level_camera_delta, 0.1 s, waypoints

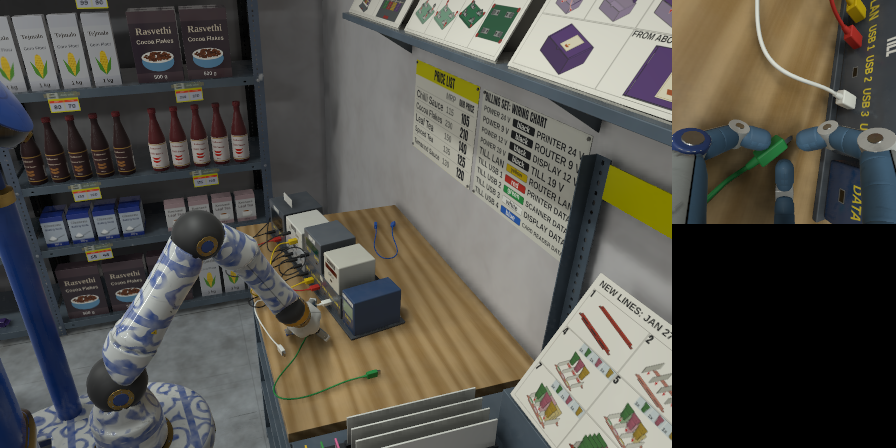R -79 924 1167, 17 73 66, 93 -34 15, 27, tips 0 -22 133, 18 10 132, -19 11 133. Base. Camera 1790, -1 46 89, 100 2 0

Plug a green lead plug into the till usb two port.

R499481500500501501499t500501500i500500500m500499499 B500500500
